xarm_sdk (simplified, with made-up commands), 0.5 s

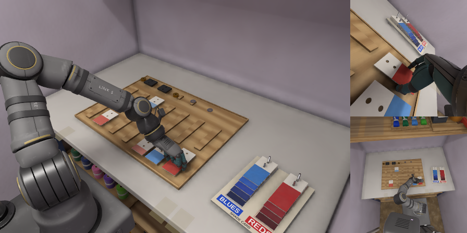R 387 -62 23, 11 -2 -99, -2 -100 1, 35, tips 13 7 105, 13 72 105, 5 37 62. Base. Camera -24 -442 651, 58 53 -62, 65 -76 -4
arm.set_servo_cartesian([386.7, -61.6, 22.6, 179.2, -6.0, -0.8])
arm.set_gripper_position(365)
arm.move_thumb(12.9, 7.1, 104.6)
arm.move_index(12.7, 72.0, 105.4)
arm.move_middle(5.5, 36.6, 62.4)
base.move(0.0, 0.0, 0.0)

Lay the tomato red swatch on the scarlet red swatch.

arm.set_servo_cartesian([386.2, -61.9, 22.4, 179.2, -6.1, -0.8])
arm.set_gripper_position(185)
arm.move_thumb(13.4, 24.3, 102.8)
arm.move_index(13.8, 54.9, 103.6)
arm.move_middle(5.5, 36.6, 56.1)
base.move(0.0, 0.1, 0.0)
